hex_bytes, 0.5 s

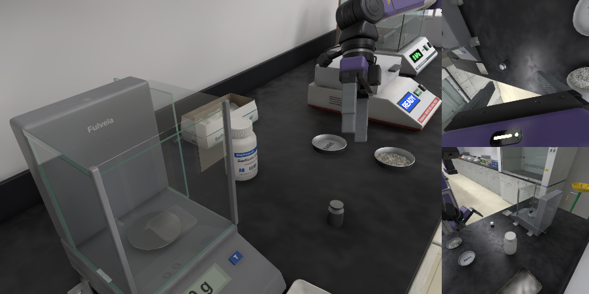R 251 349 627, -14 80 -58, 49 57 66, 110. Camera 486, -4 50 87, 100 8 0

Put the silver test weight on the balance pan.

7CC7A9A19B058E5221000
